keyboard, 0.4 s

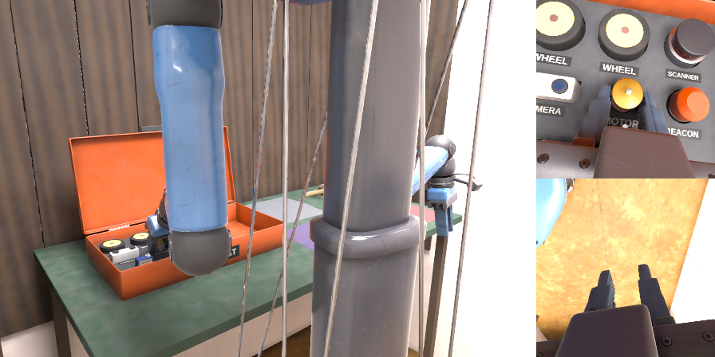R 489 389 1010, 15 99 -6, 65 -5 76, 30. L -297 429 995, -41 75 53, 79 0 62, 34. Base. Camera 492, 0 24 97, 100 -1 0

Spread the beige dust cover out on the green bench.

R> a2 w4 L> d1 r4 s1 z11
